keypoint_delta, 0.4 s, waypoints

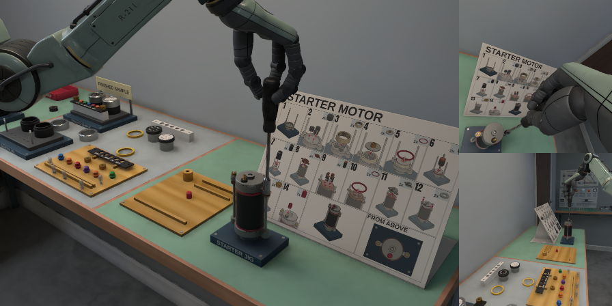R 54 250 784, 0 100 1, 94 0 35, 9, tips 22 53 146, 29 73 151, 5 89 151, -17 67 145. Base. Camera 580, 0 42 91, 100 1 0

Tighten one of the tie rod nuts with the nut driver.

R501501501507499503492499495t496505500i500494499m500490497r501496498 B500500500
